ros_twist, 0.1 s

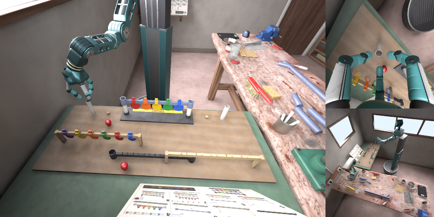R 631 39 141, 0 1 -100, -65 76 1, 42, tips 0 -29 152, 25 15 153, -25 15 152. Base. Camera 934 642 612, -62 -34 -71, -49 87 1

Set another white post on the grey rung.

twist: {linear: {x: 0.009, y: -0.011, z: -0.001}, angular: {x: 0.00, y: 0.00, z: 0.00}}
gripper: {position: 0.042}
thumb: {thumb_x: 0.000, thumb_y: 0.000, thumb_z: 0.000}
index: {index_x: 0.000, index_y: 0.000, index_z: 0.000}
middle: {middle_x: 0.000, middle_y: 0.000, middle_z: 0.000}
cmd_vel: {linear: {x: 0.000, y: 0.000}, angular: {z: 0.00}}
